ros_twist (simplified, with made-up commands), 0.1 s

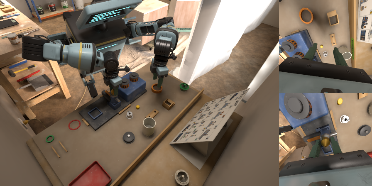R 456 -111 167, 1 -1 -100, 100 7 1, 34. L 578 98 235, 1 0 -100, 95 -31 1, 54. Base. Camera 1027 -373 835, -53 42 -74, 57 82 5

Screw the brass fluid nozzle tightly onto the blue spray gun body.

right_twist: {linear: {x: 0.000, y: 0.000, z: 0.000}, angular: {x: -0.03, y: 0.03, z: 1.74}}
right_gripper: {position: 0.041}
left_twist: {linear: {x: 0.000, y: 0.000, z: 0.000}, angular: {x: 0.00, y: 0.00, z: 0.00}}
left_gripper: {position: 0.054}
cmd_vel: {linear: {x: 0.000, y: 0.000}, angular: {z: 0.00}}
